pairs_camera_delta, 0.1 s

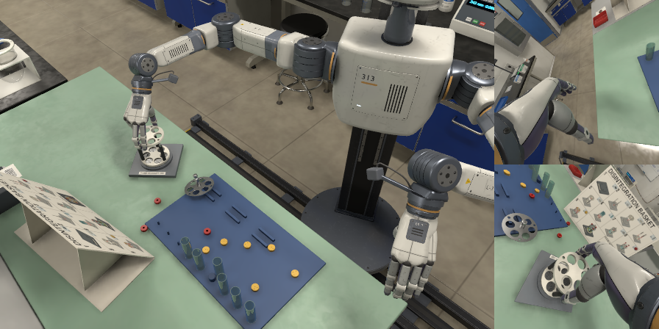R -318 -96 1303, 5 68 73, -23 72 -65, 91, tips 15 -5 124, 24 101 125, 6 101 126, -11 43 56, -22 42 51. L 308 211 838, 6 67 74, 36 -70 61, 96, tips 15 12 123, 21 -106 124, 4 -106 125, -13 -107 122, -28 -104 102. Base. Camera 1008, -6 -67 -74

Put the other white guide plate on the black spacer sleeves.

R: position x=+0 y=+3 z=+2 grip=-15 thumb thumb_x=+1 thumb_y=+18 thumb_z=+2 index index_x=-1 index_y=-10 index_z=+2 middle middle_x=+0 middle_y=-7 middle_z=+1 ring ring_x=+0 ring_y=+0 ring_z=+0 little little_x=+1 little_y=+0 little_z=+0 | L: position x=+0 y=+0 z=+0 | base forward=+0 left=+0 turn_left=+0.0
